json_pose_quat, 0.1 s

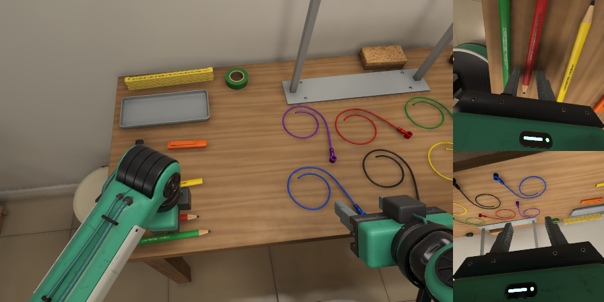R 391 120 178, 64 0 -77, 0 100 0, 59. L 463 434 14, 0 0 -100, 100 -5 0, 30. Camera 264 332 617, 49 -3 -87, -10 -99 -2
{"right": {"position": [0.391, 0.120, 0.178], "rotation": [0.340, -0.001, 0.940, -0.001], "gripper": 0.059}, "left": {"position": [0.463, 0.434, 0.014], "rotation": [0.003, 0.724, 0.690, -0.001], "gripper": 0.030}}

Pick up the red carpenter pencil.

{"left": {"position": [0.463, 0.435, 0.011]}}
